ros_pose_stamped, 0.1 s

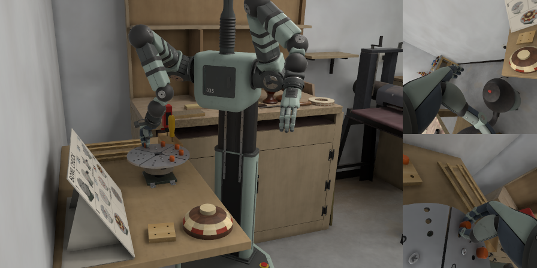R 300 -250 120, 0 0 -100, -56 -83 0, 13, tips 14 25 104, 20 50 105, 5 51 105, -8 37 46. L 416 352 318, -1 1 -100, -98 -18 0, 81, tips 13 31 88, 18 -110 90, 4 -111 90, -11 -111 88. Base. Camera 1505 608 654, -85 -42 -32, -45 89 1
right_pose: {position: {x: 0.3005, y: -0.2499, z: 0.1197}, orientation: {x: 0.956, y: -0.293, z: 0.002, w: 0.001}}
right_gripper: {position: 0.0126}
right_thumb: {thumb_x: 0.0136, thumb_y: 0.0253, thumb_z: 0.1038}
right_index: {index_x: 0.0195, index_y: 0.0501, index_z: 0.1052}
right_middle: {middle_x: 0.0051, middle_y: 0.0511, middle_z: 0.1053}
right_ring: {ring_x: -0.0082, ring_y: 0.0366, ring_z: 0.0465}
left_pose: {position: {x: 0.4159, y: 0.3519, z: 0.3184}, orientation: {x: -0.768, y: 0.641, z: 0.004, w: 0.000}}
left_gripper: {position: 0.0806}
left_thumb: {thumb_x: 0.0128, thumb_y: 0.0312, thumb_z: 0.0885}
left_index: {index_x: 0.0181, index_y: -0.1103, index_z: 0.0896}
left_middle: {middle_x: 0.0037, middle_y: -0.1111, middle_z: 0.0903}
left_ring: {ring_x: -0.0107, ring_y: -0.1107, ring_z: 0.0882}
base: {forward: 0.0000, left: 0.0000, turn_left: 0.000}

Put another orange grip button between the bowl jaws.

right_pose: {position: {x: 0.3004, y: -0.2496, z: 0.1191}, orientation: {x: 0.956, y: -0.292, z: 0.002, w: 0.002}}
right_gripper: {position: 0.0131}
right_thumb: {thumb_x: 0.0137, thumb_y: 0.0244, thumb_z: 0.1038}
right_index: {index_x: 0.0205, index_y: 0.0499, index_z: 0.1051}
right_middle: {middle_x: 0.0060, middle_y: 0.0510, middle_z: 0.1051}
right_ring: {ring_x: -0.0082, ring_y: 0.0367, ring_z: 0.0465}
left_pose: {position: {x: 0.4157, y: 0.3520, z: 0.3185}, orientation: {x: -0.768, y: 0.641, z: 0.004, w: 0.001}}
left_thumb: {thumb_x: 0.0128, thumb_y: 0.0314, thumb_z: 0.0884}
left_index: {index_x: 0.0181, index_y: -0.1108, index_z: 0.0898}
left_middle: {middle_x: 0.0037, middle_y: -0.1104, middle_z: 0.0906}
left_ring: {ring_x: -0.0106, ring_y: -0.1109, ring_z: 0.0881}
base: {forward: 0.0001, left: -0.0001, turn_left: 0.000}
